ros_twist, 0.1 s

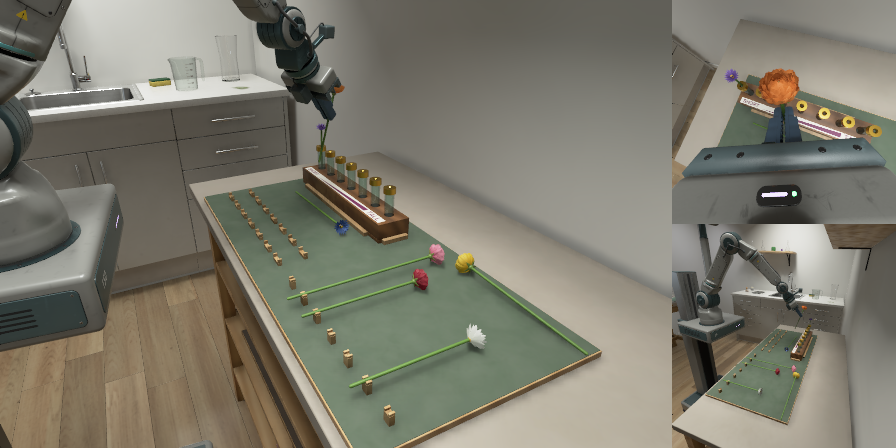R 613 265 1056, 49 36 -80, 53 -85 -7, 3. Base. Camera 312 -679 1273, 28 85 -44, 95 -33 -2

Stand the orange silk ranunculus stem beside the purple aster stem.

twist: {linear: {x: 0.073, y: 0.232, z: 0.029}, angular: {x: 0.31, y: -0.62, z: 0.19}}
gripper: {position: 0.000}
cmd_vel: {linear: {x: 0.000, y: 0.000}, angular: {z: 0.00}}
